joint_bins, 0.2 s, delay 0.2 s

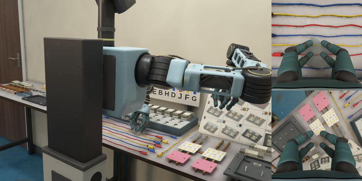R joints 68 79 -55 110 102 -109 -21, 381 -351 235, -17 12 -98, 58 82 0, 16, tips 19 -16 131, 19 16 131, -19 16 131, -19 -16 131. L joints 60 25 -79 89 82 -97 -27, 379 66 30, -38 0 -93, 0 100 0, 20, tips 19 18 131, 19 -18 131, -19 -18 131, -19 18 131. Torso joints 702. Base. Camera -637 -619 504, 80 56 -22, 58 -82 3

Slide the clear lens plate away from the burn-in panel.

128 128 128 128 128 128 128 37 128 128 128 128 128 128 128 128 128 128 128 128 127 134 124 144 129 131 138 46 128 128 128 128 128 128 128 128 128 128 128 128 128 128 128 128
